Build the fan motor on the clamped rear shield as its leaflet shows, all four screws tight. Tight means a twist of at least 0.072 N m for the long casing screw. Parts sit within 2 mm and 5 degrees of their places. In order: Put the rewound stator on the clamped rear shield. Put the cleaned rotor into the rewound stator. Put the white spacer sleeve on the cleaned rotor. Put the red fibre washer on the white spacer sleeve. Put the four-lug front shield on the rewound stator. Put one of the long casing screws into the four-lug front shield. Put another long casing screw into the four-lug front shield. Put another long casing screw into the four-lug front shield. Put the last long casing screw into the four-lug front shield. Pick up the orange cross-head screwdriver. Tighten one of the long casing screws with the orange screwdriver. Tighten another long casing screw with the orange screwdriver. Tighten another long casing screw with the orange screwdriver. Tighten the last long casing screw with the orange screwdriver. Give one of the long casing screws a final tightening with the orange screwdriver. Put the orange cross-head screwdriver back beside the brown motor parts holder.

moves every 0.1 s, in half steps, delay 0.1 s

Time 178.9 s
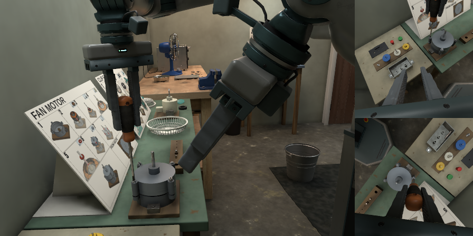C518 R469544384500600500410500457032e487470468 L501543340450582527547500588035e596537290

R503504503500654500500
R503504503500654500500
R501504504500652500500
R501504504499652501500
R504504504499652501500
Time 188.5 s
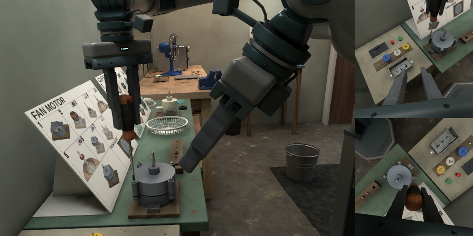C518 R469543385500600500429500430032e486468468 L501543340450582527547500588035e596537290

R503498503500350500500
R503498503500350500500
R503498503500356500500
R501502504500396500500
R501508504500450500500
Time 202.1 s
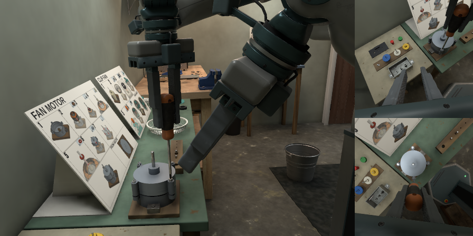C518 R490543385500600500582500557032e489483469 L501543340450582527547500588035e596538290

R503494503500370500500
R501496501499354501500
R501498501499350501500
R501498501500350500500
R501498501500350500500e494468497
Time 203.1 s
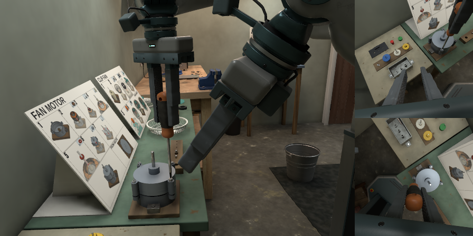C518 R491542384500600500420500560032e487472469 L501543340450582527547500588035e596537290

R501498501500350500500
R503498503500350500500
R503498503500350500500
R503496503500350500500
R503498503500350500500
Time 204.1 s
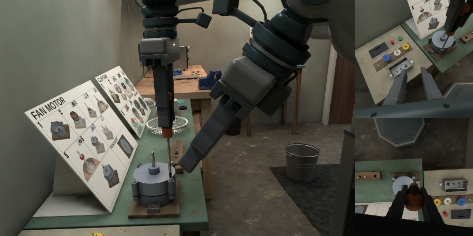C518 R491543384500600500490500401032e486465469 L501543340450582527547500588035e596537290

R503498503500354500500
R503504503500396500500
R503508503500450500500
R501508504500526500500
R501506501500586500500
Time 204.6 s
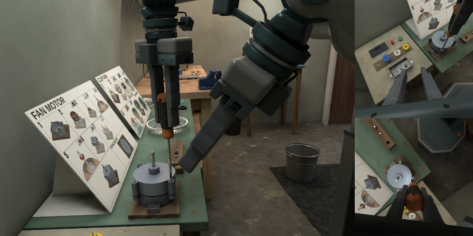C518 R491543384500600500568500427032e486463469 L501543340450582527547500588035e596537290

R501504501500626500500
R501504501500644500500e501514499
R501504501500650500500
R501504504500652500500
R501504504499652501500
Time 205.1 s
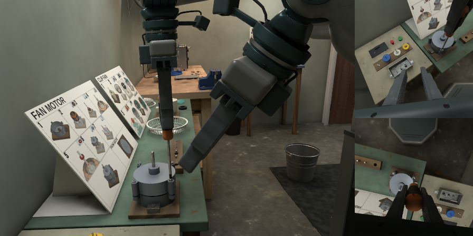C518 R491544384500600500498500400032e486465468 L501543340450582527547500588035e596537290

R501504504499652501500
R501504504500654500500
R500504503500654500500
R501504504500654500500
R501504504500652500500
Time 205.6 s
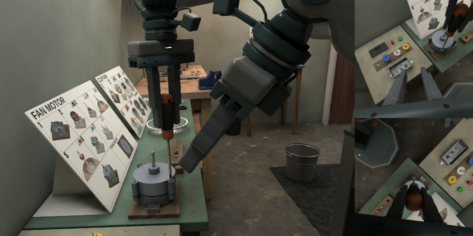C518 R491544384500600500412500453032e486469469 L501543340450582527547500588035e596537290

R501504504500652500500
R501504504500652500500
R501504504500652500500
R503504503500652500500
R503504503500654500500
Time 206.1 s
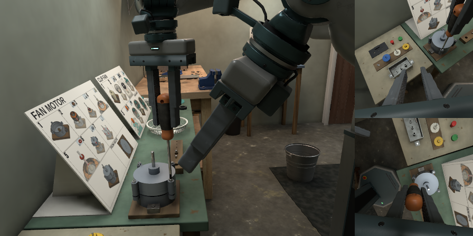C518 R490544384500600500416500554032e487474469 L501543340450582527547500588035e596537290

R503504503500654500500
R503504503500654500500e506526500
R503504503500652500500
R503504503500652500500
R503504503499652501500
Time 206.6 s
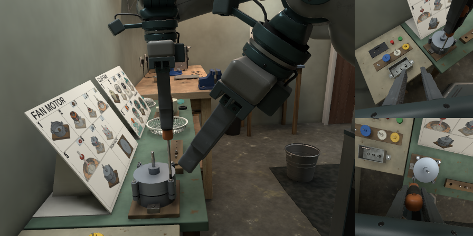C518 R490544384500600500506500600032e488479469 L501543340450582527547500588035e596538290

R503504503499650501500
R503504503499614501500
R503504503499568499500
hold
R501504504499510499500
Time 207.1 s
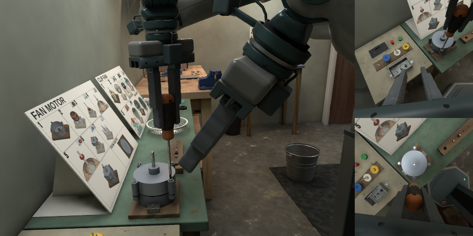C518 R491544384499600500581500558032e489484469 L501543340450582527547500588035e596538290

hold
R503504503
hold
R503500503500498500500
R503492503500492500500
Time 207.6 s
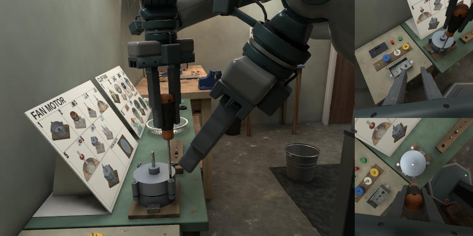C518 R491544385500600500584500555032e490484469 L501543340450582527547500588035e596538290

R503488503500472500500
R501488501500430500500e489456502
R501490501500390500500e486442502
R501494501500364500500e486440502
R503496503500354500500
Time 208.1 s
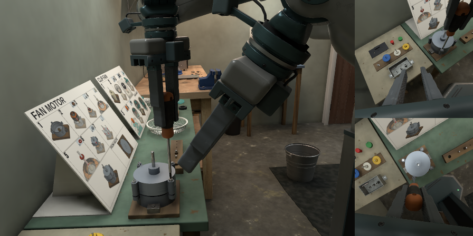C518 R490542384500600500555500583032e488479469 L501543340450582527547500588035e596537290

R501498501500352500500
R500498503499350499500
R501498501499350499500
R503498503499350499500
R503498503499350501500
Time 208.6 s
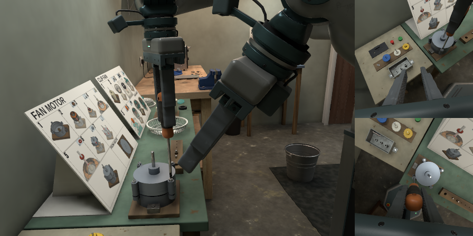C518 R490543384500600500455500590032e487472469 L501543340450582527547500588035e596538290

R503498503499350501500
R501498501500350500500
R503498503500350500500
R501498501500350500500
R501498501500350500500
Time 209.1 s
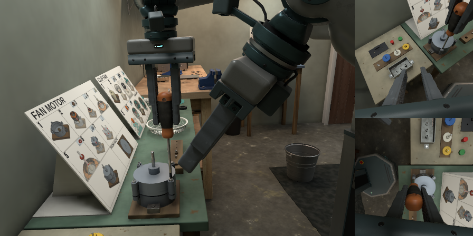C518 R491543384500600500400500505032e486469469 L501543340450582527547500588035e596538290

R503498503500350500500
R503498503500350500500
R503498503500350500500
R503498503500350500500
R503498503500350500500
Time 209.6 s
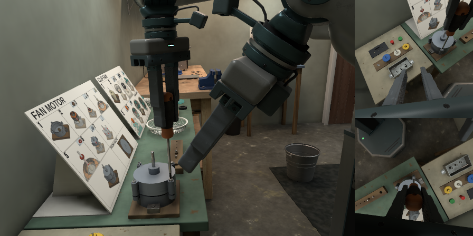C518 R491543384500600500446500416032e486466469 L501543340450582527547500588035e596538290

R503498503500350500500e499482496
R503498503500350500500
R503498503500350500500
R501500504500364500500
R503504503500410500500
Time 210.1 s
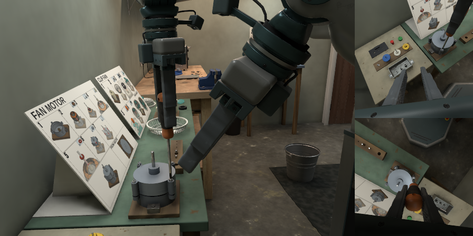C518 R491543384500600500547500412032e486462468 L501543340450582527547500588035e597537290

R501508501500472500500
R501508501500546500500
R503504503500600500500
R503504503500634500500
R503504503500646500500
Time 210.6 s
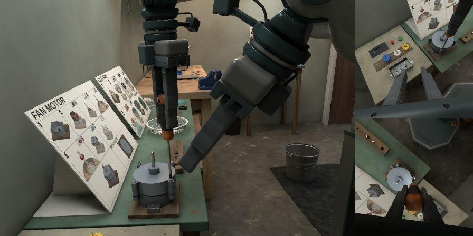C518 R491544384500600500542500409032e486463468 L501543340450582527547500588035e597537290

R500504503500652500500
R501504504500652500500
R501504504500652500500
R501504504499652501500e501516504
R501504504499654501500
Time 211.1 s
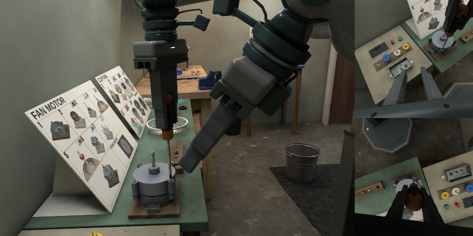C518 R491544384500600500443500418032e486466468 L501543340450582527547500588035e596537290

R501504504500654500500
R501504504500654500500
R501504504500652500500
R501504504500652500500
R501504504500652500500
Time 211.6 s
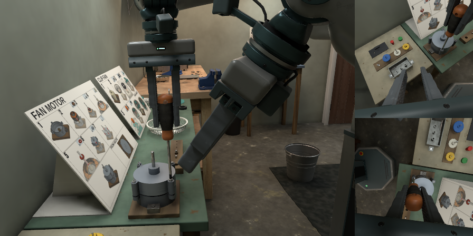C518 R490544384500600500401500510032e486469469 L501543340450582527547500588035e596538290

R501504504500654500500
R503504503500654500500
R503504503500654500500
R503504503500652500500
R503504503499652501500
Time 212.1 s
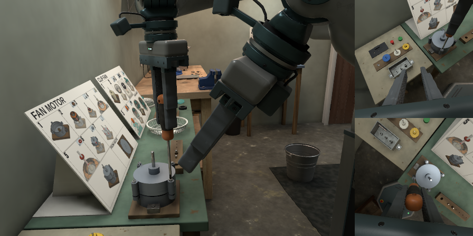C518 R490544384500600501461499592032e487474469 L501543340450582527547500588035e596538290

R503504503499652501500
R503504503499654501500e507530505
R503504503499654499500
R501504504499642499500
R503504503499600499500
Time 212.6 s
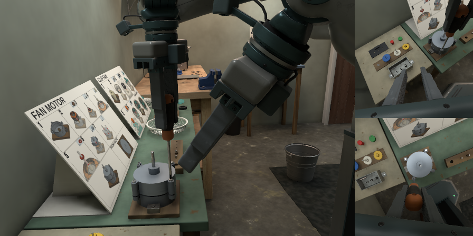C518 R491544384500600500561500579032e488479469 L501543340450582527547500588035e596538290

R503504503500556500500
hold
hold
hold
R501502504
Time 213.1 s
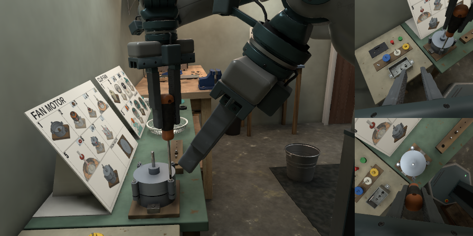C518 R491544384500600501584500555032e489482469 L501543340450582527547500588035e596537290

R501496504499496499500
R503488503500482500500
R503488503500442500500
R503488503500400500500
R503494503500370500500
R500496503500356500500
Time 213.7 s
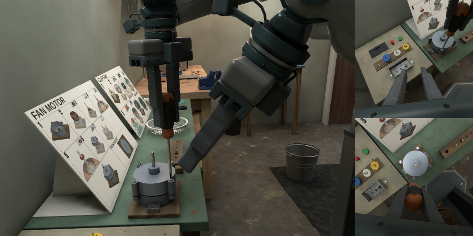C518 R491543384500600501567500574032e488480469 L501543340450582527547500588035e596538290

R501498501499352499500
R501498501499350499500
R501498501497350500500
R501498501499350501500
R503498503499350501500
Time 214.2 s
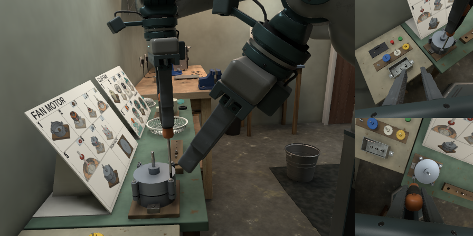C518 R490543384500600500471500596032e487475469 L501543340450582527547500588035e596538290

R503498503500350500500
R503498503500350500500
R501498501500350500500
R501498501500350500500e496472496
R503498503500350500500
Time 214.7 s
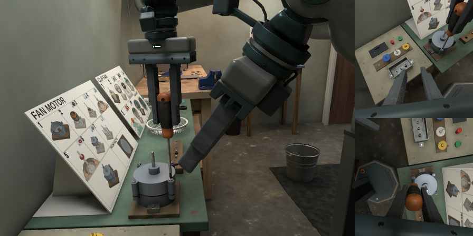C518 R490543384500600500402500522032e486471469 L501543340450582527547500588035e596538290

R503498503500350500500
R503496503500350500500
R503498503500350500500
R503498503500350500500
R503498503500350500500
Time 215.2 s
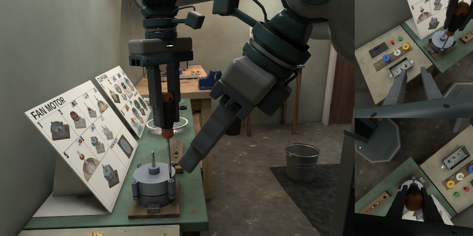C518 R491543384500600500433500426032e486466469 L501543340450582527547500588035e596538290

R503498503500350500500
R503498503500350500500
R503498503500350500500
R503498503501354501500
R501504504501396501500
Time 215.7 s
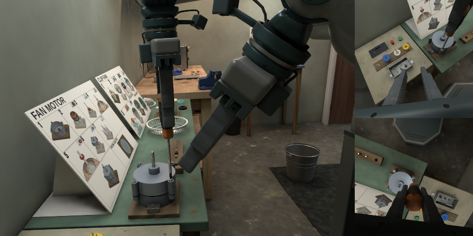C518 R491543384500600500531500405032e486463469 L501543340450582527547500588035e596538290

R503508503500450500500
R501508501500526500500
R501506501500586500500
R501504501500626500500
R501504501500644500500
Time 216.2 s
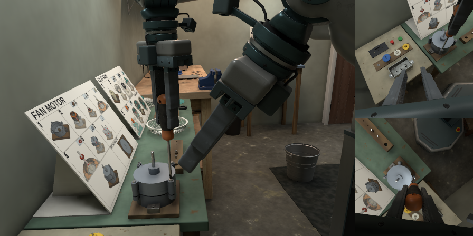C518 R491544384500600500555500416032e486463468 L501543340450582527547500588035e596538290

R500504503499650501500
R501504504499652501500e501514504
R501504504499654501500
R501504504499654501500
R501504504500654500500
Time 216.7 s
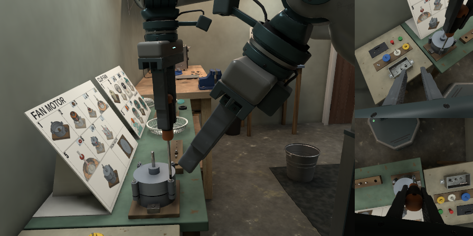C518 R491544384500600500457500410032e486466468 L501543340450582527547500588035e596538290

R501504504500652500500
R501504504499652499500
R501504504500652500500
R501504504500654500500
R501504504500654500500
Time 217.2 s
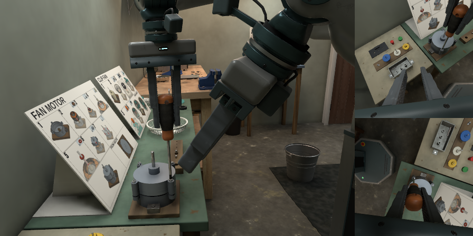C518 R490544384500600500400500493032e486470469 L501543340450582527547500588035e596538290

R501504504500654500500
R501504504500652500500
R503504503500652500500
R503504503500652500500
R503504503500654500500
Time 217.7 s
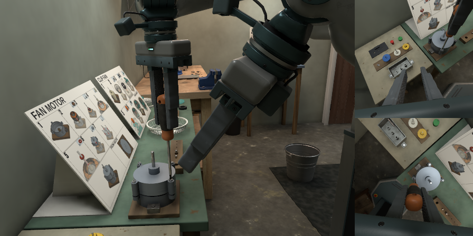C518 R490544384500600500445500584032e487475469 L501543340450582527547500588035e596538290

R503504503500654500500
R503504503499654501500
R503504503499652501500
R503504503499650501500
R503504503499614499500
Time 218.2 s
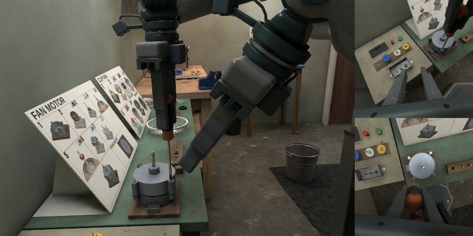C518 R490544384500600501547500588032e489481469 L501543340450582527547500588035e596538290

R503504503499570499500
hold
hold
hold
hold
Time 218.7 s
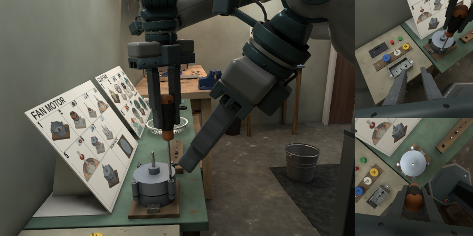C518 R491544384500600501584500555032e489484469 L501543340450582527547500588035e596538290

R503496503500494500500
R503488503500482500500
R503488503499442499500e494478503
R501488504499402499500e491466502
R501494504500370500500
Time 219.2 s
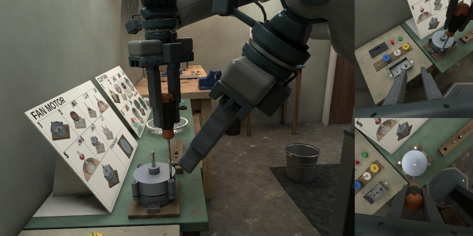C518 R491543384500600500573500568032e489483469 L501543340450582527547500588035e596538290

R503496503500356500500
R501496501499352501500
R501498501499350499500
R501498501499350499500
R501498501500350500500
